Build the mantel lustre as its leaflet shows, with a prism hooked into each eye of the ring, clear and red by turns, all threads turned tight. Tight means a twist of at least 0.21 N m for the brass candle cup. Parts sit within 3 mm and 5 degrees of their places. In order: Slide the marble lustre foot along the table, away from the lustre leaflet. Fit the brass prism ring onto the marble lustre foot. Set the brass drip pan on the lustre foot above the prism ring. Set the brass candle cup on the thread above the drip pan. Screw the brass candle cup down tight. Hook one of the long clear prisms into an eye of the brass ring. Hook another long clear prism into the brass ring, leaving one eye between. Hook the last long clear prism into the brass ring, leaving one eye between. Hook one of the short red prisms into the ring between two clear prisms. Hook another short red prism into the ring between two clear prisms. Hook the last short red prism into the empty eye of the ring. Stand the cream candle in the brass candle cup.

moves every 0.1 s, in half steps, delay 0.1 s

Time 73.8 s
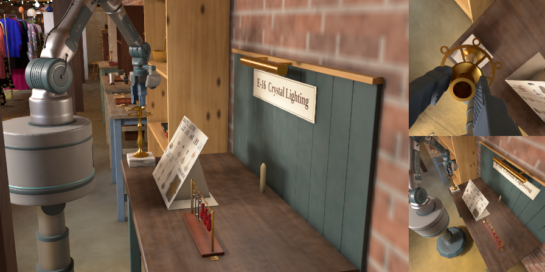C513 R425592797500600499570499429039e389464736

hold
hold
R497498500501502499487
R494498503
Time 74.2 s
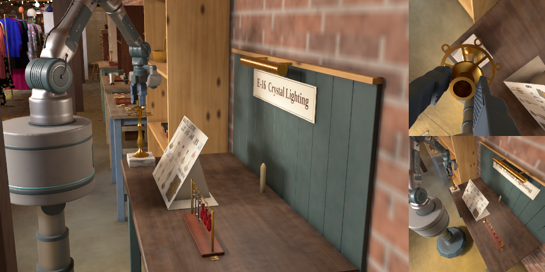C513 R425591797500600499572499431039e389464736

hold
R497496497501504501500
R497496494501524501500
R494496491500548500500
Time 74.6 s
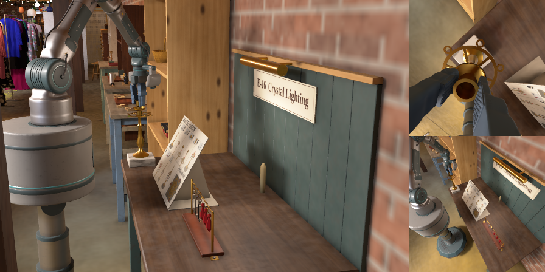C513 R424592798500600500571500430029e389464736

R491496492500578500500
R487496490500600500500
R486496493500612500500
R485496495500616500500
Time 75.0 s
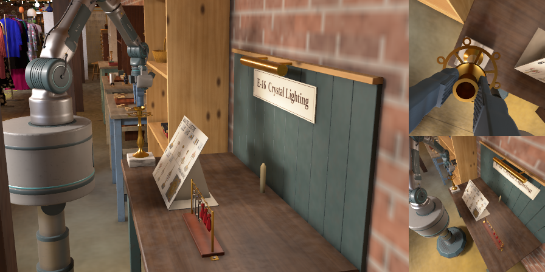C513 R423592797501600500529500404029e388463736

R486496499500616500500
R486496502500614502500
R487496504501614502500
R490496506501616502500
